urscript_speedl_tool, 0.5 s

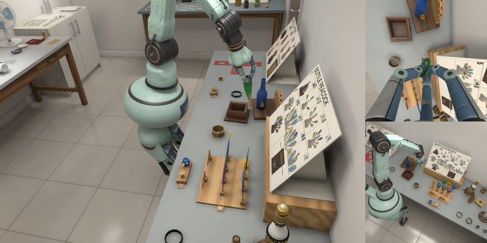R 225 582 1066, 33 94 5, 60 -17 -78, 0, tips 0 -8 146, 6 5 145, -5 5 146. Base. Camera 1650, -4 59 81, 100 8 0

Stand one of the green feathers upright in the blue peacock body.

speedl(in_tool([0.180, 0.000, 0.057, 0.32, -0.03, -0.63]), a=5)
rq_move(220)
set_thumb([0.000, 0.000, 0.000])
set_index([0.000, 0.000, 0.000])
set_middle([0.000, 0.000, 0.000])
set_base([0.000, 0.000, 0.000])
